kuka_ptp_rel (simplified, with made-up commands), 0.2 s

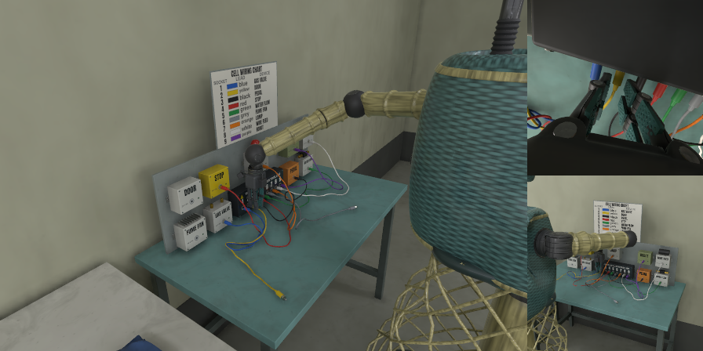R joints 83 24 73 80 -96 -68 59, 833 -33 71, 5 0 -100, 1 -100 0, 24. Torso joints 753. Base. Camera -26 971 775, 58 -71 -40, -79 -61 -3

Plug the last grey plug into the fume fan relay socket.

PTP_REL {A1 0.94, A2 1.86, A3 1.11, A4 3.99, A5 -0.62, A6 -1.67, A7 1.88}
GRIP(27.6)
SET_torso({t1 1.0})
